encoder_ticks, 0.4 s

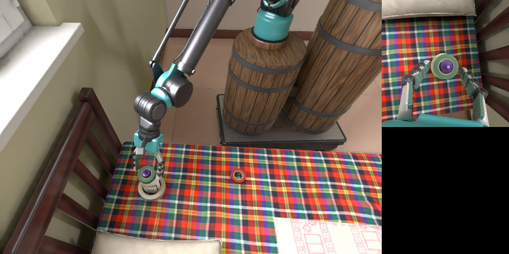R joints -48 62 129 8 67 160, 783 656 146, 16 37 -91, 92 -40 0, 78. Camera 623 991 851, 0 -60 -80, -100 2 -2
1497,2755,3512,2139,2814,3870,78

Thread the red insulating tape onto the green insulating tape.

1498,2668,3602,2144,2818,3854,82
